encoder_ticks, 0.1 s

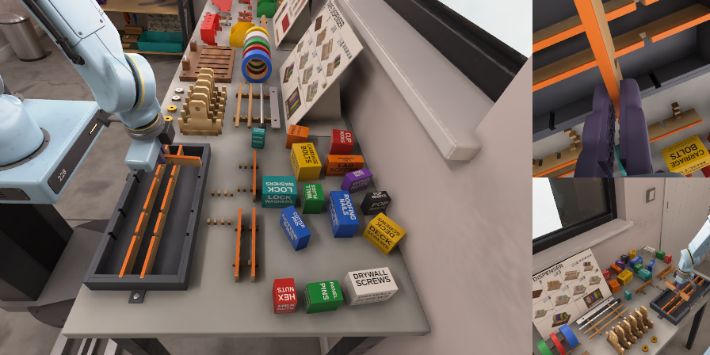R joints 23 28 8 129 14 30 -38, 438 -65 103, 5 23 -97, 8 97 23, 5. Torso joints 517. Base. Camera 630 -509 510, 5 69 -73, 100 -2 6
2313,2362,2145,3516,2209,2395,1611,5,517,0,0,2048

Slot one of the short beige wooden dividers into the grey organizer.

2343,2396,2170,3531,2212,2360,1557,0,517,0,0,2048
